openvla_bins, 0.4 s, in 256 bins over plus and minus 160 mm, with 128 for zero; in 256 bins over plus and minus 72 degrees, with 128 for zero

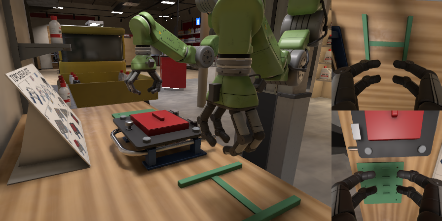R -84 -65 821, 0 96 27, -89 12 -44, 42, tips 18 -29 131, 18 28 131, -18 28 130, -18 -29 130. L 122 77 420, 0 96 28, 47 24 -85, 24, tips 18 20 131, 18 -20 131, -18 -20 131, -18 20 130. Base. Camera 302, 0 -96 -28

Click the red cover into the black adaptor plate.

115 117 163 128 128 128 85 128 128 128 128 128 128 128 128 128 128 128 128 128 128 128 128 128 128 49 128 128 128 128 128 128 128 128 128 128 128 128 128 128 128
